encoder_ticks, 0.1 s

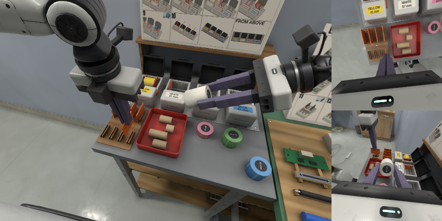R joints 91 53 -91 109 -48 42 -50, 449 -20 155, 5 86 -50, 100 -6 0, 50. L joints 119 48 -107 126 102 -81 71, 375 177 99, 11 -1 -99, -6 -100 0, 2. Torso joints 283. Base. Head 12 49. Camera 146 17 426, 65 14 -75, 21 -98 0
3079,2657,1018,3289,1501,2528,1476,50,3396,2599,835,3482,3210,1122,2862,2,283,0,0,2048,2187,2601

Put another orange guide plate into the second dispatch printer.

3079,2657,1018,3290,1501,2528,1477,40,3391,2518,862,3366,3236,1104,2828,0,283,0,0,2048,2187,2601
